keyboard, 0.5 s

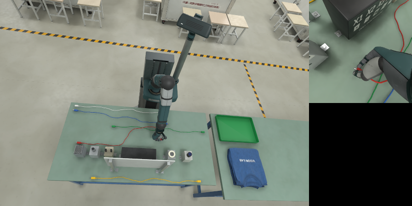R 250 1391 462, 61 79 -5, -79 60 -13, 3, tips 18 33 124, 17 58 124, 7 45 63. Base. Camera 2248, 12 85 51, 99 -14 0

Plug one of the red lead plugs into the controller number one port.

> d44 r5 s7 k8 q29 j4 x3 thumb -2 0 -1
